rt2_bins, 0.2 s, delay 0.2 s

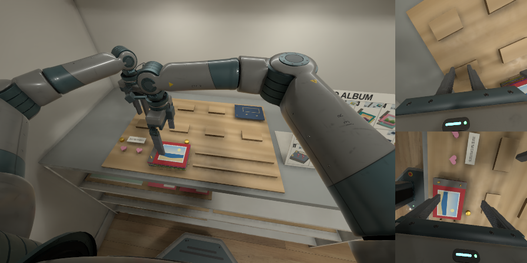R 495 195 76, 1 0 -100, 100 -1 1, 128. L 646 361 62, 0 0 -100, -29 -96 0, 39. Base. Head 9 47. Camera 134 15 529, 67 10 -73, 15 -99 0

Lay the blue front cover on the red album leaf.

0 156 98 127 128 128 128 0 128 128 128 128 128 128 178 128 128 128 128 128
